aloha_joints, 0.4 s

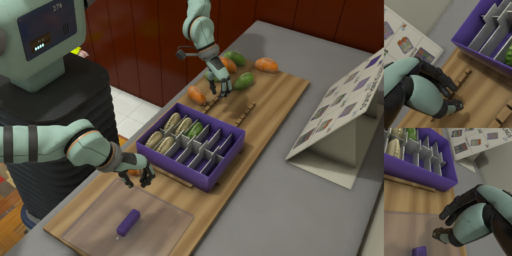R joints 78 70 -79 105 100 -44 11, 517 -181 127, 0 0 -100, 62 78 0, 15, tips 13 26 105, 18 53 106, 3 53 105. L joints 104 74 -120 118 52 -42 97, 499 240 107, 0 -1 -100, -98 18 0, 14, tips 13 -26 105, 18 -53 105, 4 -53 105. Torso joints 245. Base. Camera 929 -603 842, -38 62 -68, 85 53 1
[1.810, 1.286, -2.090, 2.061, 0.908, -0.738, 1.700, 0.17, 0.013, -0.026, 0.105, 0.018, -0.053, 0.105, 0.004, -0.053, 0.105, 1.355, 1.229, -1.384, 1.827, 1.751, -0.765, 0.190, 0.18, 0.013, 0.026, 0.105, 0.018, 0.053, 0.106, 0.003, 0.053, 0.105, 0.245, 0.000, 0.000, 0.000]

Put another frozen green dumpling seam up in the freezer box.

[1.819, 1.501, -2.207, 1.910, 1.195, -0.360, 0.923, 0.17, 0.013, -0.026, 0.105, 0.018, -0.053, 0.105, 0.004, -0.053, 0.105, 1.355, 1.229, -1.384, 1.827, 1.751, -0.765, 0.190, 0.18, 0.013, 0.026, 0.104, 0.018, 0.053, 0.106, 0.003, 0.052, 0.105, 0.245, 0.000, 0.000, 0.000]
